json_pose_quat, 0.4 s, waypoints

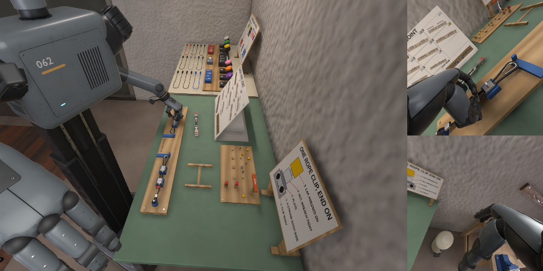R 477 -283 532, 0 0 -100, 100 0 0, 96, tips 17 -13 122, 29 106 123, 6 107 125, -18 107 121. L 81 473 39, -1 1 -100, -96 -28 0, 4, tips 17 -30 108, 25 -58 109, 6 -44 66, -13 -40 59. Base. Camera 671 -300 794, -34 65 -68, 88 47 2
{"right": {"position": [0.477, -0.283, 0.532], "rotation": [0.000, -0.707, -0.707, 0.000], "gripper": 0.096, "thumb": [0.017, -0.013, 0.122], "index": [0.029, 0.106, 0.123], "middle": [0.006, 0.107, 0.125], "ring": [-0.018, 0.107, 0.121]}, "left": {"position": [0.081, 0.473, 0.039], "rotation": [0.001, -0.801, 0.598, 0.004], "gripper": 0.004, "thumb": [0.017, -0.030, 0.108], "index": [0.025, -0.058, 0.109], "middle": [0.006, -0.044, 0.066], "ring": [-0.013, -0.040, 0.059]}, "base": [0.000, 0.000, 0.000]}

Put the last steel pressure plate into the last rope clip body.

{"left": {"position": [0.079, 0.478, 0.059], "rotation": [0.000, -0.834, 0.551, 0.004], "gripper": 0.000, "thumb": [0.018, -0.035, 0.106], "index": [0.025, -0.054, 0.107], "middle": [0.006, -0.044, 0.065], "ring": [-0.013, -0.042, 0.058]}, "base": [0.000, 0.000, -0.001]}
